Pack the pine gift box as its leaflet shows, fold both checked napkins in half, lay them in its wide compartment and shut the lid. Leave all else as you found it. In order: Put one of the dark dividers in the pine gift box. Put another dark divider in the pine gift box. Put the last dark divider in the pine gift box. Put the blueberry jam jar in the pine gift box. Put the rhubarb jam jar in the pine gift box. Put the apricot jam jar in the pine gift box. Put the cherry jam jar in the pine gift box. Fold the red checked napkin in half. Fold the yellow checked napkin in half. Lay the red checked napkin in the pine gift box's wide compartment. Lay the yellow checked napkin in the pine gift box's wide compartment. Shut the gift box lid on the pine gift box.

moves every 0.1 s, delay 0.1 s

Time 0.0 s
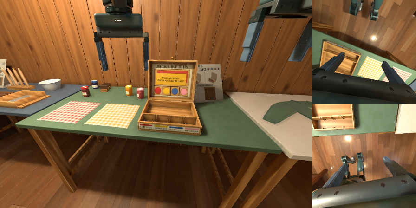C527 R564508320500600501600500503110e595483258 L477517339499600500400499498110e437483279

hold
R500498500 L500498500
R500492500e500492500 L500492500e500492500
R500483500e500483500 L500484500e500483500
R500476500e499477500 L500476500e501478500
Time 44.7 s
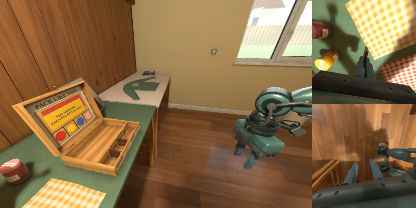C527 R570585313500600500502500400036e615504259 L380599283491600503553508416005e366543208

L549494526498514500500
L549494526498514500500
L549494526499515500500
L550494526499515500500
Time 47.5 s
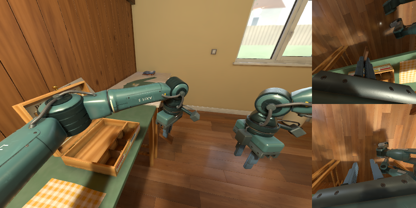C527 R570585312500600500502500400036e615504259 L511585342491599509431500428005e446537309

L500500500
B502499503
B507496512
B516491526
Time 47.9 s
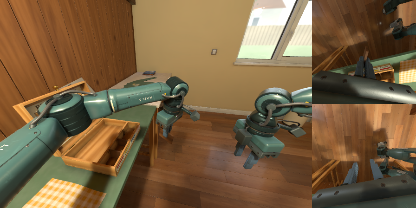C527 R570585313500600500502500400036e616504260 L511585343490599509431500428005e446537309

B525486541
B533482554
B539479565
B544477572
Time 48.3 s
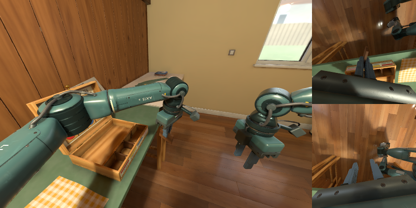C527 R570585313500600500502500400036e615504259 L511585342490599509431500427005e446537309

B547476576
B547476576
B545477574
B542478568
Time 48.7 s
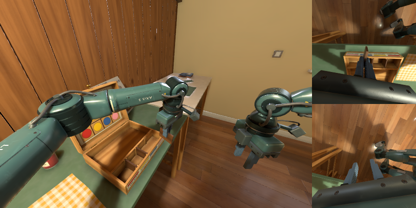C527 R570585312500600499502499400036e615503259 L510585342491599509431500427005e446537309

B536481559
B529484548
B521489535
B512493520
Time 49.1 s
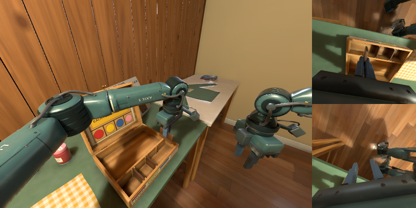C527 R570585312500600499502499400036e615503259 L511585342491599509431500427005e446537308

hold
hold
hold
hold
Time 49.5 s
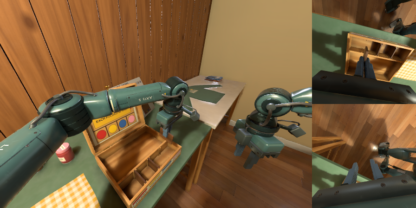C527 R570585313500600500502500400036e615504259 L511585342490599509431500428005e446537309

hold
hold
hold
L500509500
L500518500
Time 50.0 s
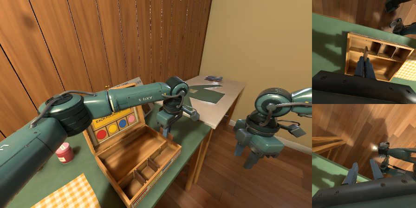C527 R570585312500600500502500400036e616504259 L511585342491599509431500427005e446537309

L499528500
L499531500
L500529500
L500521500
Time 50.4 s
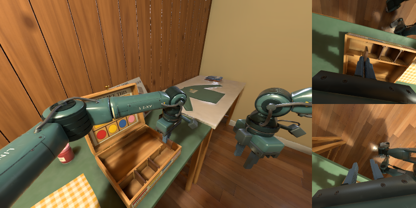C527 R570585312500600500502500400036e616503259 L510597342490599509431500427005e446543309

L500511500
hold
hold
hold
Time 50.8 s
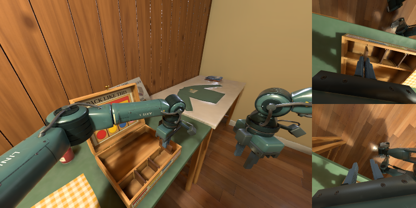C527 R570585312500600500502500400036e616503259 L510601342491599509431500427005e445545309

L500501500
L500503500
L500506500500500499500
L500506501
L500506501
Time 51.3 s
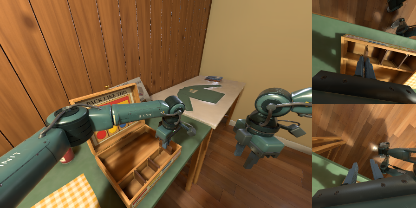C527 R570585312500600500502500400036e615503259 L510602342491599509431500427005e445545309

L500505501
L501505499
L502503498
L502502498499500499500
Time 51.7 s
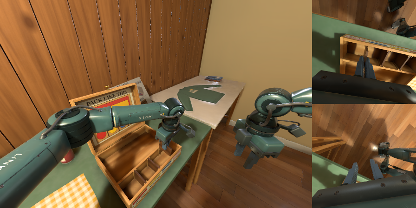C527 R570585312500600500502500400036e616503259 L511605342491599509431501427005e445547309

L501502499498500497500
L500504500497500495500
L500506500496501495500
L500507500496501496500
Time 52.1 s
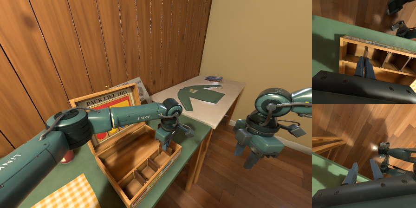C527 R570585312500600500502500400036e616504259 L511606343496600505431501428005e443548309

L500506500497500497500
L500505500497500497500
L500505500497500497500
hold
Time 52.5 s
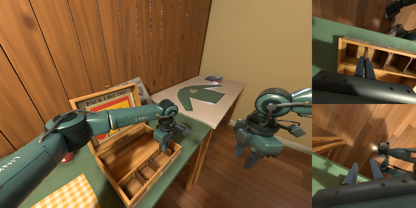C527 R570585312500600500502500400036e616503259 L510608343500600501431501428005e442551309

L500501500499500499500
hold
hold
L501510500
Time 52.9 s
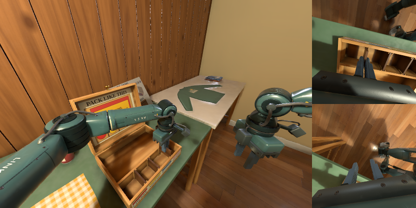C527 R570585312500600500502500400036e616504259 L510608343501600500431501428005e442551309

L501520500
L501523500
L501517500500500500519
L500510500
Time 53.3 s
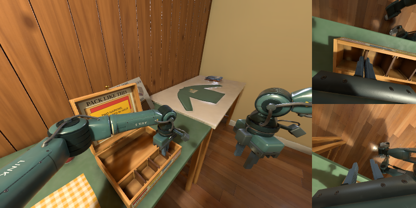C527 R570585312500600500502500400036e616503259 L510615343501600500431501428005e443554309

hold
hold
hold
hold
L500487500
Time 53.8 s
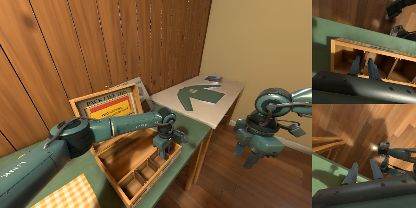C527 R570585312500600500502500400036e615504259 L510617343501600500431501428024e443555309

L497475498500499500540
L483471492499491499540
L465476486498483498540
L452484482498478497540
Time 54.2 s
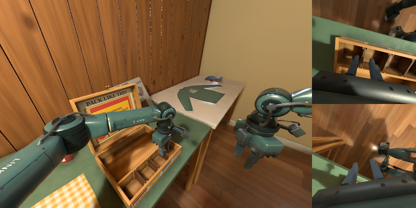C527 R570585312500600500502500400036e615504259 L506608341502600500437501422039e433551309

L448491479498476496540
L447496479498474496536
L446498479498474496500
L446499479498474496500
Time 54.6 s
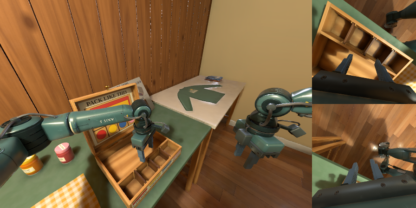C527 R570585312500600500502500400036e616504259 L484604333508600499467502405075e407551302

L446500480498474496500
L446500481499474496500
L446500482499474496500
L446500482500475496500
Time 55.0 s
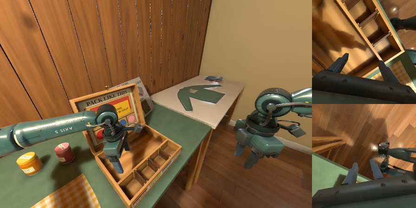C527 R570585312500600500502500400036e616504259 L462604326514599502504502400088e385552286

L446500483500475496500
L445500484501474496500
L445500485501474496500
L445499486502474496500
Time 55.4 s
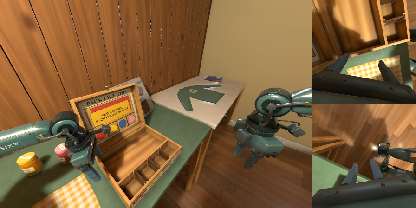C527 R570585312500600500502500400036e616504259 L439604319519598509541501409088e369550262

L444499486502474496500
L444499487503474497500
L444499487503474497500
L443498488503474497500
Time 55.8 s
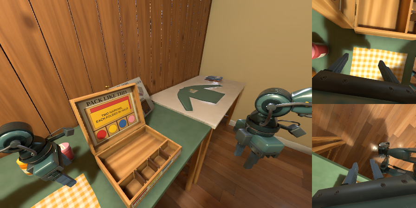C527 R570585312500600500502500400036e616504259 L416603314519596520571501430088e363546237

L443498488503474498500
L442497488504474499500e503492455
L442497488504474499500
L442497488504474499500
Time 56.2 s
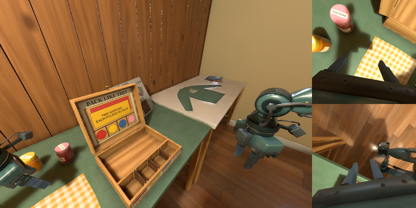C527 R570585312500600500502500400036e616504259 L391602309512594531592501461088e364542218

L442498487504474499500
L442497487504474500500
L441496487504474500500
L441496488504474501500e506497483
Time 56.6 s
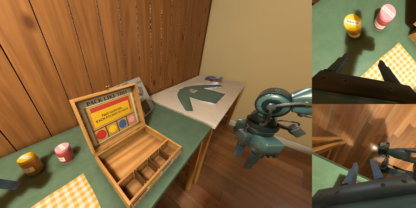C527 R570585312500600500502500400036e616504259 L370601305502592538600500493088e366540209

L441496487505474501500e505500487
L441497487505475502500e503502492
L440496487504475502500
L440497486504474502500
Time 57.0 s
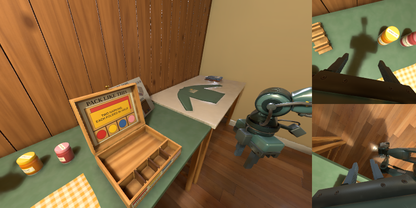C527 R570585313500600500502500400036e615504259 L342600299484589542594500534088e368539203

L440496486504474503500
L441496485504474504500
L441496485503474504500e496503510
L441496485503474503500e494506515
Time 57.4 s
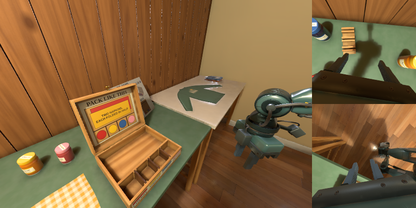C527 R570586312500600500502500400036e615504259 L317598294466586538575500567088e367539206

L441496484502474503500e493507519
L443497484502475503500
L446497484501476503500
L449497485500477503500
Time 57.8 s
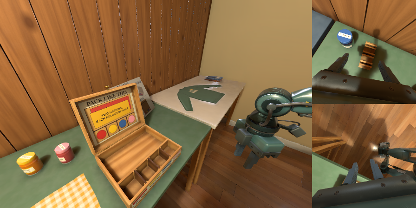C527 R570585312500600500502500400036e616504259 L293597287452584526546499589088e364541215

L453497486500478503500
L460497488500481502500
L469498490500485501500
L482499495500491501500
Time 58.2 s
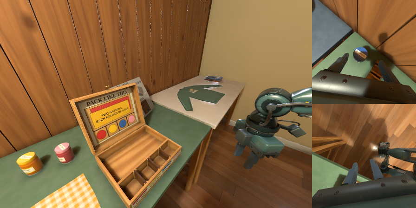C527 R570585312500600500502500400036e616504259 L275596282444582510518500598088e362544228

hold
hold
hold
L498509501
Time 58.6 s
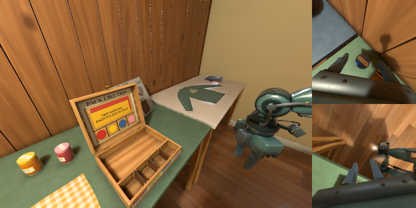C527 R570585312500600500502500400036e615504259 L272595281443582507513500599088e362545231

L495518502
L495525502
L497526501
L499523501
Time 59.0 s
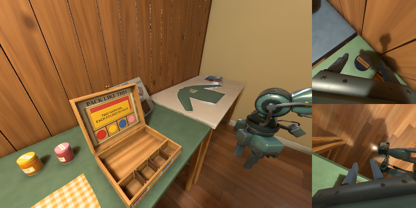C527 R570585312500600500502500400036e616503259 L270603281443582507513500599088e362547235

L500519501
L500511500
hold
hold
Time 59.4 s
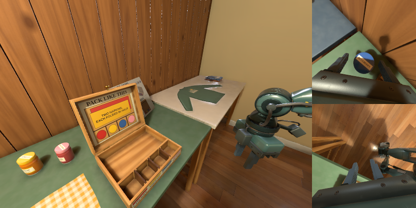C527 R570585312500600500502500400036e616504259 L270610282443582507513500599088e363548237

L500500500500500500460
L500500500500500500460
L500500500500500500460
L500500500500500500460
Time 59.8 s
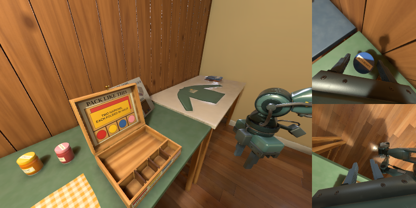C527 R570585312500600500502500400036e616504259 L270610282443582507513500599070e363548237

L500500500500500500460
L500500500500500500460
L500500500500500500490
L500500500500500500490
L500500500500500500490
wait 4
L507488502500503500500
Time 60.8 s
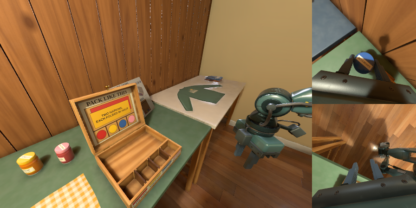C527 R570585312500600500502500400036e615504259 L270610282443582507513500599056e363548237

L515477504500506500500
L530471506500512500500
L544473509500517500500e504485451
L552478512500520500500e508489451
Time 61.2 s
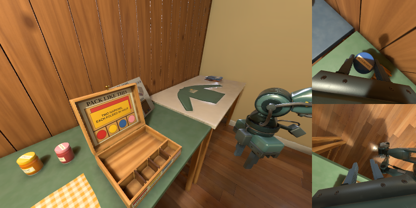C527 R570585312500600500502500400036e616504259 L279601283444582514525501597056e363542221

L553483513501520499500e509491460
L554487514500520499500
L555489515500520499500
L556491517500521500500
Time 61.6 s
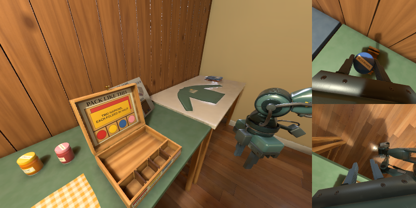C527 R570585313500600500502500400036e616504259 L298595288450582527548500588056e366539209

L556491518500521500500
L558492519500521500500e506500486
L558493520500520499500
L558495521501520499500
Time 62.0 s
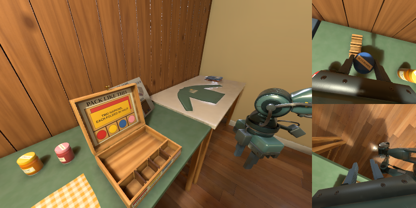C527 R570585312500600500502500400036e616504259 L324591295461582542573501568056e369537200

L558495522501520499500
L558496522500519500500
L558496523500519500500e497502507
L558497523500519500500e495505510
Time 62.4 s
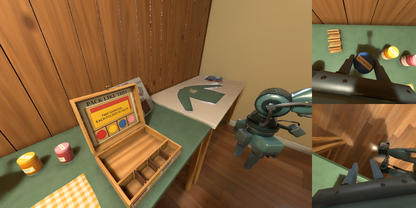C527 R570585312500600500502500400036e616504259 L348589304474582551589501545056e369537201

L558497522500519499500e494505514
L558498522500518499500e492505518
L558500521500518500500
L557498521501518500500
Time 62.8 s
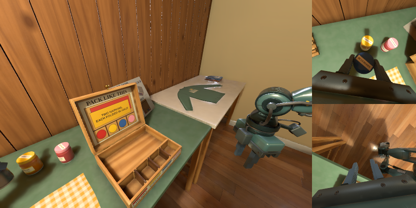C527 R570585312500600500502500400036e616503259 L372589312488582556598500520056e366539208

L558499519500518500500
L558498518500518500500
L558499518500518499500
L558499517500518499500
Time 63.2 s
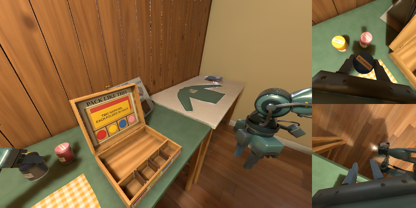C527 R570586312500600500502500400036e616504259 L393589319501582557600501498056e364541218

L559499515500518500500
L559499514501518500500
L559499514500518500500
L559498513500517499500
